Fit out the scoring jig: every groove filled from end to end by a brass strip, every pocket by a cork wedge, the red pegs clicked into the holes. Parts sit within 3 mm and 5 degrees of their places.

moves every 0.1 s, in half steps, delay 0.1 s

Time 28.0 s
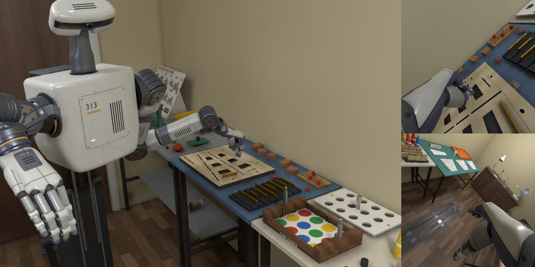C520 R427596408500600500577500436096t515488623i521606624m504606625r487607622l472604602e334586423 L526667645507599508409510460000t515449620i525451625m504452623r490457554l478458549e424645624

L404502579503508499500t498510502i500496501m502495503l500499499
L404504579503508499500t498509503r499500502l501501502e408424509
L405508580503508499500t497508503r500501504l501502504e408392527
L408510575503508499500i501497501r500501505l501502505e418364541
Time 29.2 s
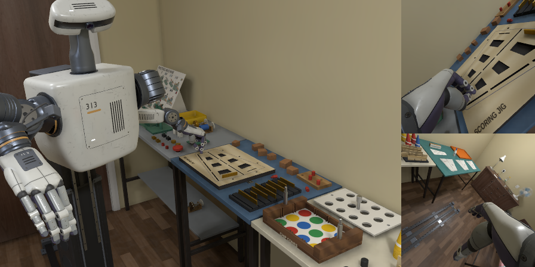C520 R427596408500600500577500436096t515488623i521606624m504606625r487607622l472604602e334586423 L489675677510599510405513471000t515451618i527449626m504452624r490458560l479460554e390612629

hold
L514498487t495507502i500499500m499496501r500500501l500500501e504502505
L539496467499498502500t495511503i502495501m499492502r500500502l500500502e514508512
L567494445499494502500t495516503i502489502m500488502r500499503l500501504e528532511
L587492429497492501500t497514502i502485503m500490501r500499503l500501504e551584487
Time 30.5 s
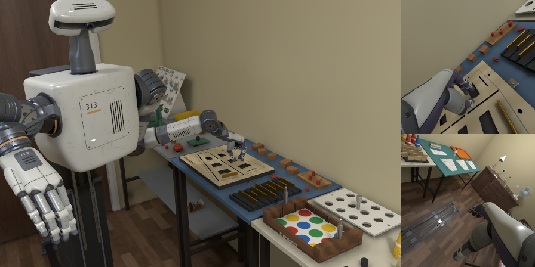C520 R427596408500600500577500436096t515488623i521606624m504606625r487607622l472604602e334586423 L532671640507599507409509459015t513468623i525437628m505439626r490459565l478461559e425644627

L597496419497492501500t501499501
L597498419497492501500m501501500
L597500419497492501500t502500501e616518464
L596500421497492501500e611508461
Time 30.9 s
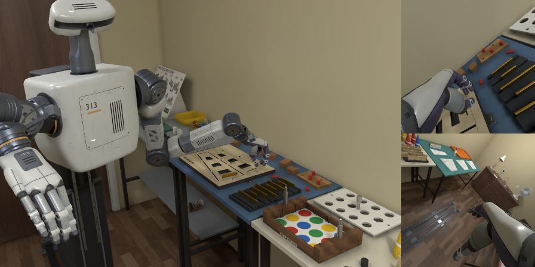C520 R427596408500600500577500436096t515488623i521606624m504606625r487607622l472604602e334586423 L553670622506600505412508453013t514467624i524439626m506439625r490460566l478461559e451652621

L585504428497492501500
L569508442497494501500
L547514460498496499500
L526524478
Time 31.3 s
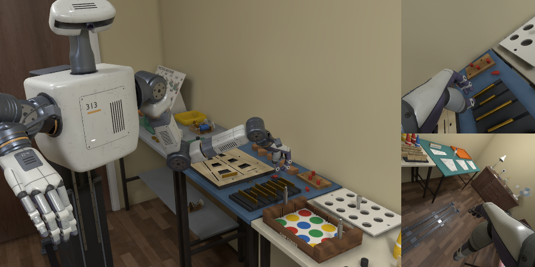C520 R427596407500600500577500436096t515488623i521606624m504606625r487607622l472604602e334586423 L571671607505600504415506448013t515467624i524439626m507440625r490460566l478461559e472653611

L512524491
hold
L500502500498500499500
hold
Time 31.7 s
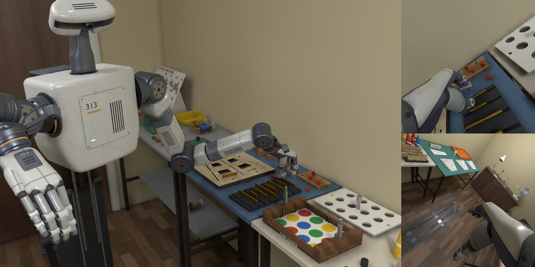C520 R427596407500600500577500436096t515488623i521606624m504606625r487607622l472604602e334586423 L575675604505600504415506447013t515467624i524439626m507440625r490460566l478461559e474654609

hold
L500508500
L502516501500498500500
L502520501
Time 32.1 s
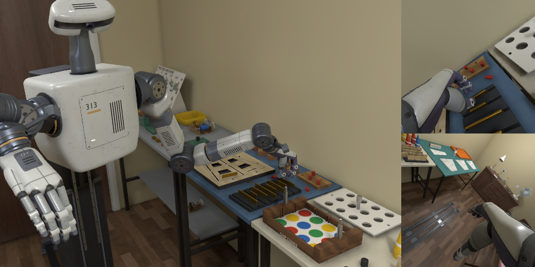C520 R427596407500600500577500436096t515488623i521606624m504606625r487607622l472604602e334586423 L575675604505600503415506447013t515467624i524439626m507440625r490460566l478461559e474654608

L500518500
L500516500
L500512500
L500508500
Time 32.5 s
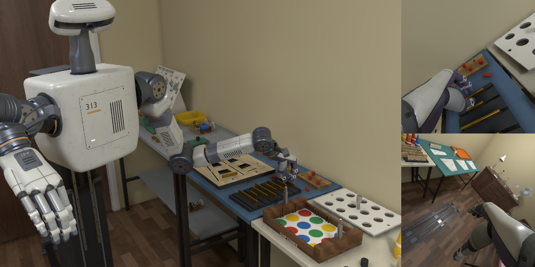C520 R427596407500600500577500436096t515488623i521606624m504606625r487607622l472604602e334586423 L575679604505600503416506446013t515467624i524439626m507440625r490460566l478461559e473654608

hold
hold
hold
Lt500495500i500506500m500505500
hold
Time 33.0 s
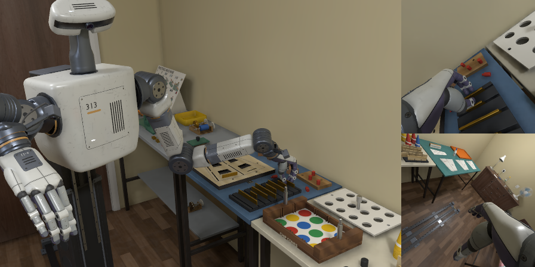C520 R427596407500600500577500436096t515488623i521606624m504606625r487607622l472604602e334586423 L575680604505600503416506446013t515467624i524439626m507440625r490460566l478461559e473654607

Li499507500m500505500
Lt500495500i499507499m500506500
Lm500505500
Lt500492497i499506498m499504498
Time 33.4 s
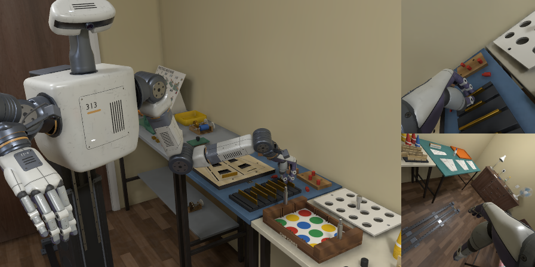C520 R427596407500600500577500436096t515488623i521606624m504606625r487607622l472604602e334586423 L575680604505600503416506446001t515463625i524447626m507446626r490460566l478461559e473654607

Lt503471486i496514494m498512492r500500498l500500498
Lt507455470i494523487m498521485r500500497l501500497
L500496500t509452465i493526484m499524483
L498490499t509453466i494528484m500524483r500500497l501499497
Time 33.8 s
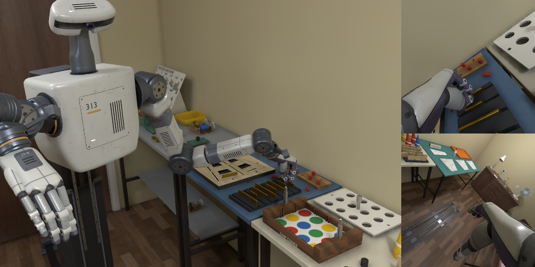C520 R427596407500600500577500436096t515488623i521606624m504606625r487607622l472604602e334586423 L575680604505600503416506446000t515460623i523447626m505447625r490460563l479461557e473654607

L500476500r500500497
L499460502t508454467m498525483l500500498
L479454518500502500500r500500497l500500498
L443458546503506499500e453494547
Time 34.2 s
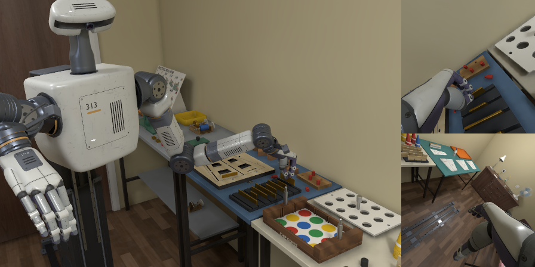C520 R427596407500600500577500436096t515488623i521606624m504606625r487607622l472604602e334586423 L574674604505600503416506447000t515459623i523447626m506447625r491460560l479460554e474654608

L414470569503508499500r500499497l500499498
L403478581503508499500
L404488579502508501500
L404492579504508502500r499499499l500499499
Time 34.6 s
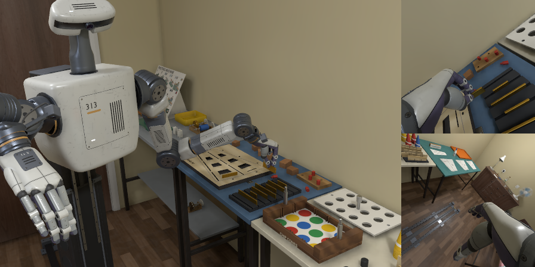C520 R427596408500600500577500436096t515488623i521606624m504606625r487607622l472604602e334586423 L557668619506600505413508451000t515459623i523447626m506447625r491459557l479459552e459653618

L407494577504508500500
L405496578503508499500e386464533
L404496579503508499500r500499499
L404498579503508499500
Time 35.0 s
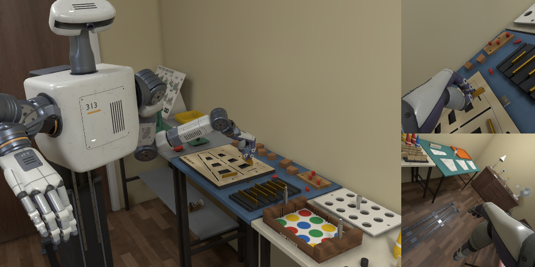C520 R427596407500600500577500436096t515488623i521606624m504606625r487607622l472604602e334586423 L536667636507600507410509457000t515459623i523447626m506447625r490458557l478458551e435647626

L404500579503508499500
L405500578503508499500
L405502578504508500500
L404504579504508500500
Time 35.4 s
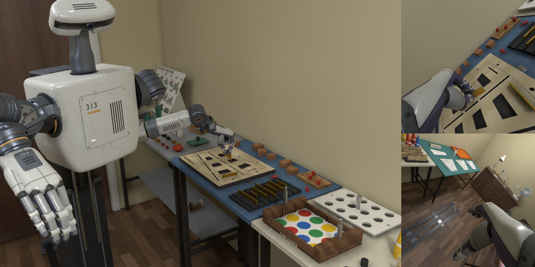C520 R427596407500600500577500436096t515488623i521606624m504606625r487607622l472604602e334586423 L516667653508599508408511463000t515459623i523447626m506447625r490458556l478458551e412636629

L405508580503508499500e417414505
L407510577503508499500e427388521
L417512568503508499500e446412511
L433516555e468462492
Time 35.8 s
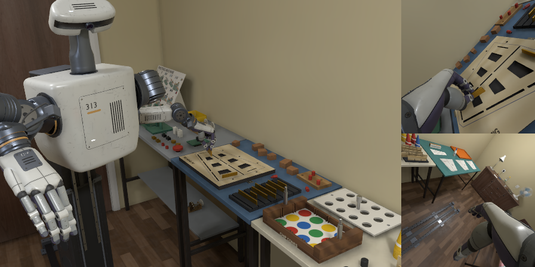C520 R427596407500600500577500436096t515488623i521606624m504606625r487607622l472604602e334586423 L496669671509599511406511469000t515459623i523447626m506447625r490458556l478458551e394617631

L457522536500504500500e487496486
L479530518e497502494
L495526504e502502501
L500514500500500500500
